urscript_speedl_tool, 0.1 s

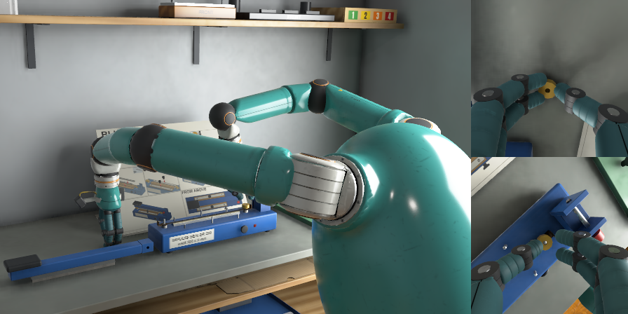R 39 470 1465, 28 94 19, 96 -26 -12, 13, tips 0 -16 146, 12 15 146, -12 14 146. L -307 558 1326, 1 100 0, -52 0 85, 8, tips 0 14 145, 12 -11 146, -12 -12 146. Base. Camera 578, 1 24 97, 100 -2 0

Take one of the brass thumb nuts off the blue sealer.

speedl(in_tool([0.010, 0.003, 0.004, -0.03, -0.07, 2.07]), a=5) # right
rq_move(209) # right
set_thumb([0.000, 0.000, 0.000]) # right
set_index([0.000, 0.000, 0.000]) # right
set_middle([0.000, 0.000, 0.000]) # right
speedl(in_tool([-0.006, -0.019, -0.096, 0.00, 0.00, 0.00]), a=5) # left
rq_move(255) # left
set_thumb([0.000, 0.000, 0.000]) # left
set_index([0.000, 0.000, 0.000]) # left
set_middle([0.000, 0.000, 0.000]) # left
set_base([0.000, 0.000, 0.00])
